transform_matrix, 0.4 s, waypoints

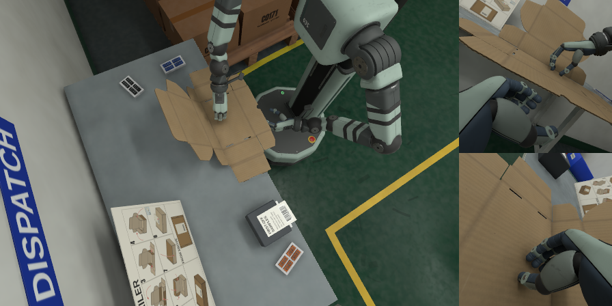R 479 29 17, 0 -1 -100, 44 90 -1, 17, tips 12 24 104, 18 54 106, 4 54 106, -10 55 102. L 298 98 -26, 32 -94 -13, -95 -32 -1, 40, tips 13 -14 104, 18 -66 105, 4 -66 105, -10 -66 102. Base. Camera 691 459 977, -16 -26 -95, -89 45 3
right matrix: -0.900 0.437 -0.003 0.479 0.437 0.900 -0.011 0.029 -0.003 -0.011 -1.000 0.017; gripper: 0.017; thumb: 0.012 0.024 0.104; index: 0.018 0.054 0.106; middle: 0.004 0.054 0.106; ring: -0.010 0.055 0.102
left matrix: 0.031 -0.947 0.321 0.298 -0.131 -0.322 -0.937 0.098 0.991 -0.013 -0.134 -0.026; gripper: 0.040; thumb: 0.013 -0.014 0.104; index: 0.018 -0.066 0.105; middle: 0.004 -0.066 0.105; ring: -0.010 -0.066 0.102
base: 0.000 0.000 0.000

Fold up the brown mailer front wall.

right matrix: -0.899 0.439 -0.002 0.477 0.439 0.899 -0.010 0.026 -0.002 -0.010 -1.000 0.005; index: 0.018 0.055 0.105; middle: 0.004 0.053 0.105
left matrix: 0.033 -0.946 0.322 0.314 -0.134 -0.324 -0.937 0.095 0.990 -0.012 -0.137 -0.024; thumb: 0.013 -0.013 0.104; index: 0.018 -0.065 0.105; middle: 0.003 -0.066 0.105
